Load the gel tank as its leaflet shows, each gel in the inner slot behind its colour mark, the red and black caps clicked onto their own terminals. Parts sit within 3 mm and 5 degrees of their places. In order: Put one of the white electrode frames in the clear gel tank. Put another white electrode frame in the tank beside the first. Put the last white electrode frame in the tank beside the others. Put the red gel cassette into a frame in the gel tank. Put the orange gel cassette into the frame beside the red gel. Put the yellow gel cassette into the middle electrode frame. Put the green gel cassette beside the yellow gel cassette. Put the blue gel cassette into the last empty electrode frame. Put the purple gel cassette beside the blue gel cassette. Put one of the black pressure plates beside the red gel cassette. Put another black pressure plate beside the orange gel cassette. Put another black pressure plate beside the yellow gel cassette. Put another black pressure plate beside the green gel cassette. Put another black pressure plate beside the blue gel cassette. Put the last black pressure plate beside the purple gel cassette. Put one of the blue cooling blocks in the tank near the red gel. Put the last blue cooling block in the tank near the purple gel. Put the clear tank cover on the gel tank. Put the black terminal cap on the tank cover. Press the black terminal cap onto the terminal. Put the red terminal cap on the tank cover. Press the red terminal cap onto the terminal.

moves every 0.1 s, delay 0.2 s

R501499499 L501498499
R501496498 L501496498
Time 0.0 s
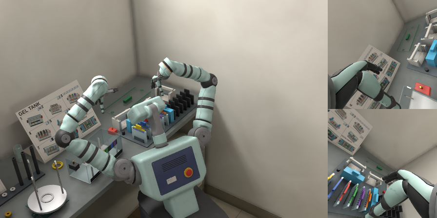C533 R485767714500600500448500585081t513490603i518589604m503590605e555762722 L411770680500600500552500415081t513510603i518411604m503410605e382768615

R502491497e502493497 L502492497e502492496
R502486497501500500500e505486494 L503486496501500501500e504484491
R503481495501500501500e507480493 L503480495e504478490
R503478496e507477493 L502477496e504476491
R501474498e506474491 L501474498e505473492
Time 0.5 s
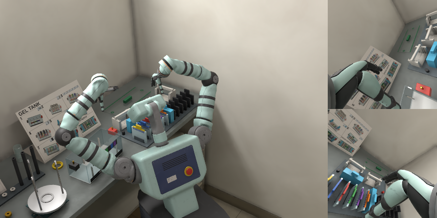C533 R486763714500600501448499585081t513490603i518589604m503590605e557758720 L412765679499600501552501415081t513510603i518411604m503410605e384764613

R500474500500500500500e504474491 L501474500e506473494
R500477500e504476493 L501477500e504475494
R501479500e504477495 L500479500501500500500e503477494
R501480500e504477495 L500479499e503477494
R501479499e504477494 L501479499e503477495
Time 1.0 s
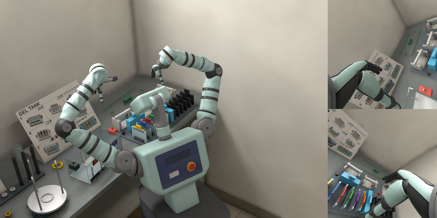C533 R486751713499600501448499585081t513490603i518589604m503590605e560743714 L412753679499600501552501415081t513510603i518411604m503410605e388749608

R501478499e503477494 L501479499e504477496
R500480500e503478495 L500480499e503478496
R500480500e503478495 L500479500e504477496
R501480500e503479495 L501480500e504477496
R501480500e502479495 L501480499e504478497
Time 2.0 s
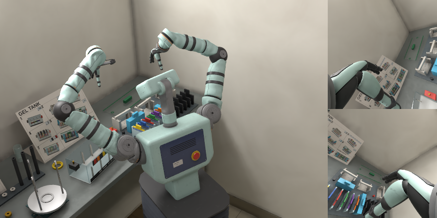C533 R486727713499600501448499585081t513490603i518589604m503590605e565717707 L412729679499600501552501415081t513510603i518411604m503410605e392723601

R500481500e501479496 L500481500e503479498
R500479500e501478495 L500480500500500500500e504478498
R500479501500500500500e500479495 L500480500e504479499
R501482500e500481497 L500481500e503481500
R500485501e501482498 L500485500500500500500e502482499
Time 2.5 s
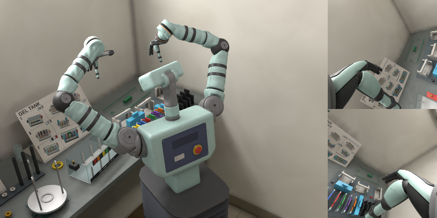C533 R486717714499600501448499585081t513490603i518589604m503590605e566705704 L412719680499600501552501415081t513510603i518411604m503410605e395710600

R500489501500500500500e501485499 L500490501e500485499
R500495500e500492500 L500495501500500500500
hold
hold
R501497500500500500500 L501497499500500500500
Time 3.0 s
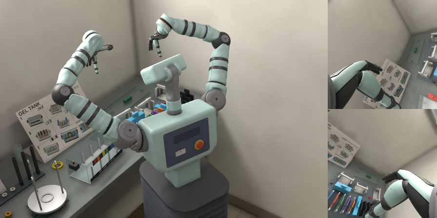C533 R485712714500600500448500585081t513490603i518589604m503590605e567696702 L411714680500600500552500415081t513510603i518411604m503410605e395702599

hold
hold
B500500501
R501498498 B499500505
B497499511
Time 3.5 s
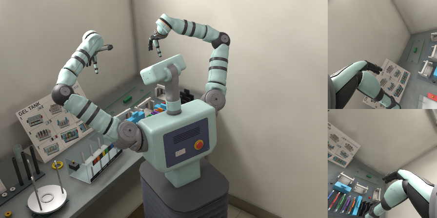C533 R485712715500600500448500585081t513490603i518589604m503590605e567696702 L411714680500600500552500415081t513510603i518411604m503410605e395702599

B495498516
B494498522
B493498527
B491497532
B490497538
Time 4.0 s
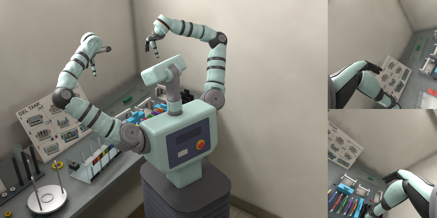C533 R481712711500600500443500582081t513490603i518589604m503590605e563696704 L409714673500600500557500418081t513510603i518411604m503410605e398702592

B489497543
B488496547
B486495552
B485495556
B484494560
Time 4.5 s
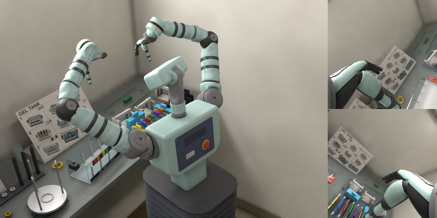C533 R469712701500600500430500572081t513490603i518589604m503590605e553696707 L404714651500600500570500428081t513510603i518411604m503410605e406702571

B484494564
B483494567
B482494570
B481493573
B480493576
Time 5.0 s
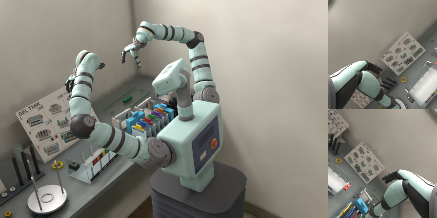C533 R457712685500600500416500555081t513490603i518589604m503590605e536696709 L405714622500600500584500445081t513510603i518411604m503410605e426702542

B479492578
B479492580
B479492581
B479492582
B479492583
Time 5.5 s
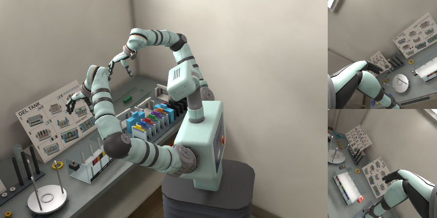C533 R446711656500600500403500524081t513490603i518589604m503590605e515696705 L417714579500600500597500476081t513510603i518411604m503410605e459702513

B478492583
B478492583
B479492583
B479492582
B479492581
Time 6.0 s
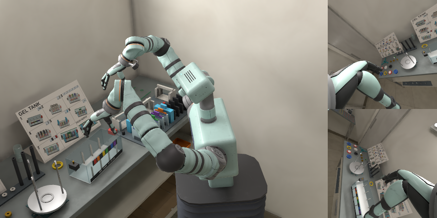C533 R445712625500600500400500492081t513490603i518589604m503590605e494696694 L442714544500600500600500508081t513510603i518411604m503410605e503702494

B479493579
B480493577
B481493575
B481493573
B481493570
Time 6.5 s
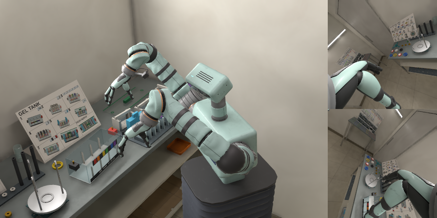C533 R453711598500600500407500462081t513490603i518589604m503590605e479696678 L475714519500600500592500538081t513510603i518411604m503410605e549702490

B482494566
B484494562
B485494559
B486495555
B487496550
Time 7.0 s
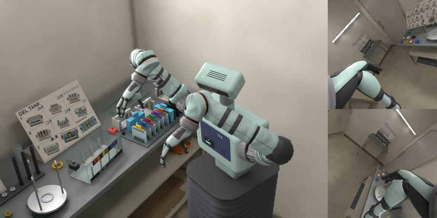C533 R467711577500600500421500439081t513490603i518589604m503590605e470696661 L508713507500600500579500561081t513510603i518411604m503410605e587702499

B488496546
B489496541
B490497536
B492498531
B493498526
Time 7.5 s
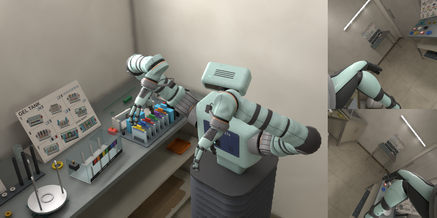C533 R477712566500600500432500427081t513490603i518589604m503590605e467696648 L530714504500600500568500573081t513510603i518411604m503410605e613702511

B495498520
B496499515
B498499509
B499500504
hold
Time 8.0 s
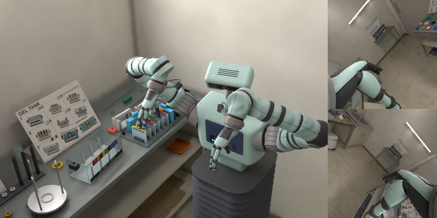C533 R484712561500600500439500421081t513490603i518589604m503590605e466696641 L543714504500600500561500579081t513510603i518411604m503410605e624702518

hold
hold
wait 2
R501499501
R502501500500500498500
R505503498499500496500
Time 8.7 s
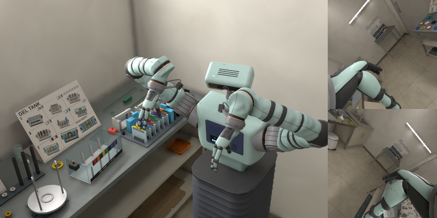C533 R485712560500600500440500420081t513490603i518589604m503590605e466696641 L544714504500600500560500580081t513510603i518411604m503410605e625702519

R507505496499500495500
R509508495499501493500
R512510494498501490500
R514512493498501487500
R516513493498502485500
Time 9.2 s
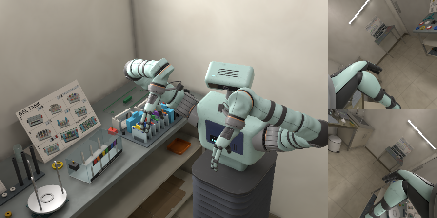C533 R488714558508600499439504421081t513490603i518589604m503590605e465698639 L544714504500600500560500580081t513510603i518411604m503410605e625702519

R519514493498502483500
R522514493499503480500
R524514493500505477500
R526514495500506474500
R527512496502506471500
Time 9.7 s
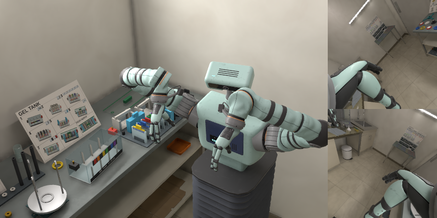C533 R497722555534594496440519422081t513490603i518589604m503590605e460705634 L543714504500600500560500580081t513510603i518411604m503410605e625702519

R527509498504507468500
R527506500506509466500
R526502503509511463500
R524497505512512460500
R520492506515512458500e486540497
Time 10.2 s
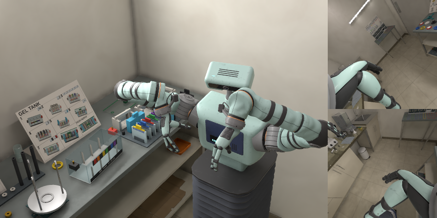C533 R515728552581558494453559435081t513490603i518589604m503590605e453718628 L543714504500600500560500580081t513510603i518411604m503410605e625702519

R514488507519512455500e488544498
R507485509523512453500e489544503
R499482511527511451500e491547506
R491480512530509449500e493550509
R482480513533507447500e496551513
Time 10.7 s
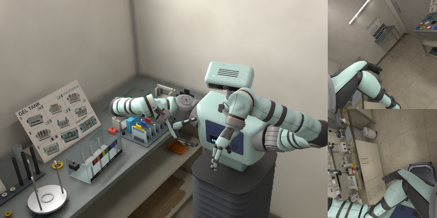C533 R525721555597486478507595471081t513490603i518589604m503590605e446739628 L544714504500600500560500580081t513510603i518411604m503410605e625702519

R475482515537502446500e499552516
R485489529545488451500e503550512
R517500554548464469500e506538497
R540507574539445491500e507521480
R539509583528439506500e507508470
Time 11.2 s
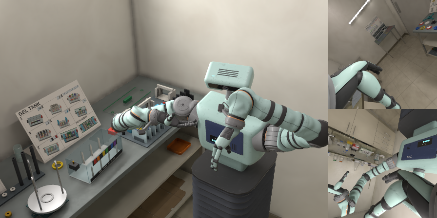C533 R515711561558442443579557523081t513490603i518589604m503590605e444765636 L543714504500600500560500580081t513510603i518411604m503410605e625702519

R523509586521437514500e507501466
R501508586518436519500e509498465
R479506581515435523500
R460501574506432526500
R452493566487430522500
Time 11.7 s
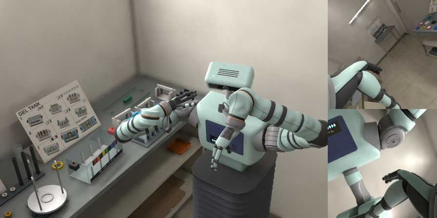C533 R527717610597478506496508600081t513490603i518589604m503590605e448770623 L544714504500600500560500580081t513510603i518411604m503410605e625702519

R460489554467436509500e542459420
R475491542459446496500e553441424
R494493536462460490500
R512492539467477485500
R524493546471487480500e538420494
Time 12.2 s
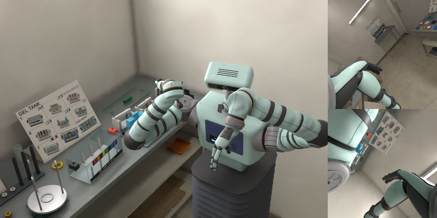C533 R502717645536528589407519531081t513490603i518589604m503590605e467753591 L543714504500600500560500580081t513510603i518411604m503410605e625702519

R526496550473487477500e537421508
R523500551475483476500e538425519
R520504552478478478500e543430528
R514508554482472480500e545437535
R498510566489461478500e538445546
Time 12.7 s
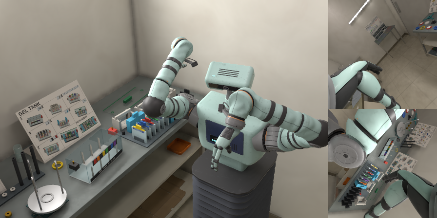C533 R512716669527564572421558479081t513490603i518589604m503590605e489709590 L544714504500600500560500580081t513510603i518411604m503410605e625702519

R460508586504442474500e506460555
R421508596518430474500e466484554
R401515591524430476500e446503549
R398528581524434478500e444514547
R406542573522439479500e449520550
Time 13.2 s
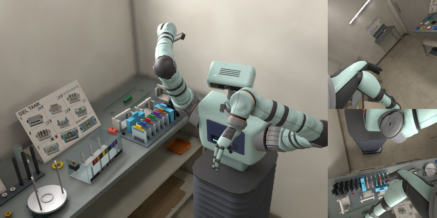C533 R495721709491560579498580440081t513490603i518589604m503590605e494684618 L545713504500600500560500580081t513510603i518411604m503410605e625702519

R431550567523450476500e456526548
R474540560525470471500e465528534
R515513548529492469500e474526515
R533484537535502470500e480523501
R529465526537502473500e482523496
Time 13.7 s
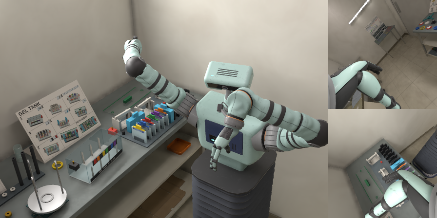C533 R450742746442547566569572510081t513490603i518589604m503590605e466696642 L543713504500600500560500580081t513510603i518411604m503410605e625702519

R513459518536496477500e482524495
R497464513531489480500e483524497
R484473509525484482500e484524499
R477484504518480484500e485524499
R473497500510477483500e488521501
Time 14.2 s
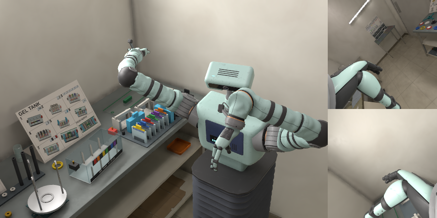C533 R458726761452518586588516545081t513490603i518589604m503590605e457708641 L543714504500600500560500580081t513510603i518411604m503410605e625702519

R473510498502476479500e490519505
R477520500498476471500e493514511
R485528504495476459500e497507519
R496534508495475449500e501501527
R507536510497475447500e504498530
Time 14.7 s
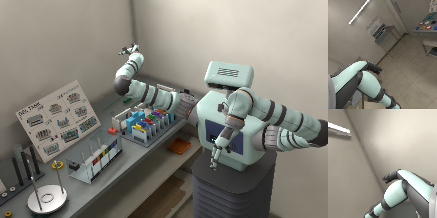C533 R443728760428528563559477578081t513490603i518589604m503590605e451718644 L543714504500600500560500580081t513510603i518411604m503410605e625702519

R515533509498476451500e506497528
R519529506498478457500e506498525
R520525503498479462500e506498522
R521522502498479467500e506498520
R522521501498481471500e506500518
